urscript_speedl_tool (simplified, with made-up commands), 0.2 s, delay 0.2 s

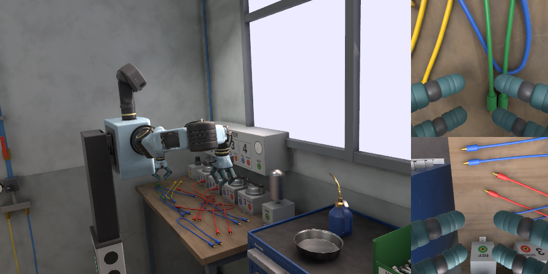R 45 433 1264, -1 100 0, -44 0 90, 23, tips 19 -20 109, 19 20 109, -19 20 109, -19 -20 109. L -334 618 2020, 0 100 -1, -97 0 -24, 23, tips 19 20 109, 19 -20 109, -19 -20 109, -19 20 109. Base. Camera 674, -1 17 99, 100 7 0

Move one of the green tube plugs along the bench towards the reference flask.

right: speedl(in_tool([0.000, 0.000, 0.000, 0.00, 0.00, 0.00]), a=5)
right: rq_move(201)
right: set_thumb([0.000, 0.000, 0.000])
right: set_index([0.000, 0.000, 0.000])
right: set_middle([0.000, 0.000, 0.000])
right: set_ring([0.000, 0.000, 0.000])
left: speedl(in_tool([-0.009, 0.003, 0.002, 0.02, 0.00, -0.01]), a=5)
left: rq_move(202)
left: set_thumb([0.000, 0.000, 0.000])
left: set_index([0.000, 0.000, 0.000])
left: set_middle([0.000, 0.000, 0.000])
left: set_ring([0.000, 0.000, 0.000])
set_base([0.000, 0.000, 0.00])
